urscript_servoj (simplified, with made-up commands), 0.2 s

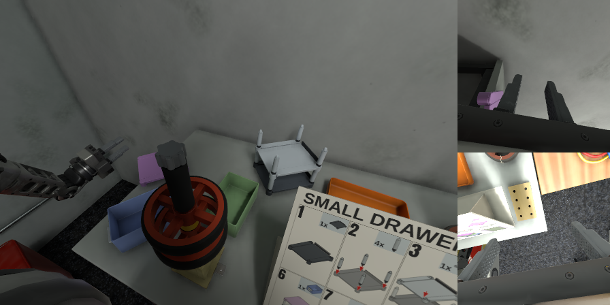R joints 26 114 -13 99 113 -100 3, 300 -501 319, 0 0 -100, 0 -100 0, 110. L joints 51 73 -120 52 -97 -78 110, 441 599 83, 98 -16 14, -16 -11 98, 36. Torso joints 363. Base. Head 24 40. Camera 118 35 485, 70 31 -64, 41 -91 0
right: servoj([0.4556, 1.9816, -0.2315, 1.7256, 1.9801, -1.7519, 0.0515])
right: rq_move(0)
left: servoj([0.8977, 1.2801, -2.1008, 0.9100, -1.6902, -1.3610, 1.9189])
left: rq_move(171)
set_torso([0.363])
set_base([0.000, 0.000, 0.0000])
set_head([0.4180, 0.6976])

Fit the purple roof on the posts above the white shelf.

left: servoj([0.8395, 1.2226, -2.1774, 0.7746, -1.8874, -1.4726, 2.1122])
set_base([0.000, 0.000, 0.0001])
